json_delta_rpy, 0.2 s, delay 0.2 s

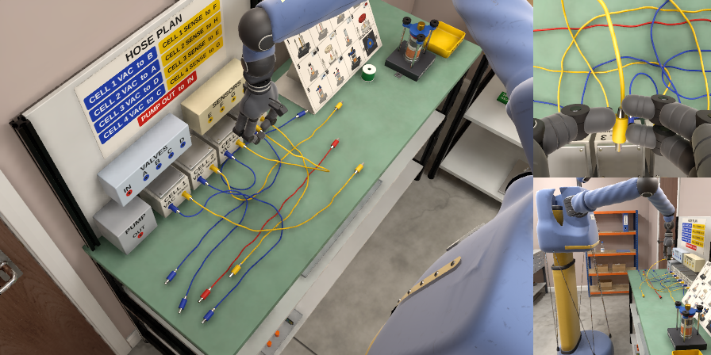R 746 -163 211, -1 -1 -100, -1 100 -1, 7, tips 0 -18 158, 15 9 160, -15 14 160. Base. Camera 115 464 1319, 39 -40 -83, -72 -70 0

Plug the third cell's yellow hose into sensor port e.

{"arm": {"position": {"x": 29.9, "y": 12.4, "z": -12.1}, "rotation": {"roll": 0.5, "pitch": 0.1, "yaw": 1.2}, "grip": 0.00}}
